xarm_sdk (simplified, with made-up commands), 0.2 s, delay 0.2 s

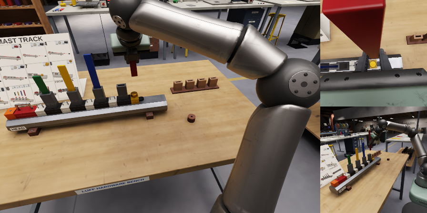R 563 145 1088, 61 2 -79, 3 -100 1, 23. Base. Head -10 41. Camera 16 136 1330, 74 -13 -66, -17 -99 0
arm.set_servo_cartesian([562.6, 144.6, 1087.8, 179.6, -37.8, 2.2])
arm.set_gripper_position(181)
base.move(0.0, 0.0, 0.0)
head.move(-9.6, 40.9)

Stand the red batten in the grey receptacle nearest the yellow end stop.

arm.set_servo_cartesian([542.2, 197.4, 1079.9, 179.8, -37.7, 2.3])
arm.set_gripper_position(104)
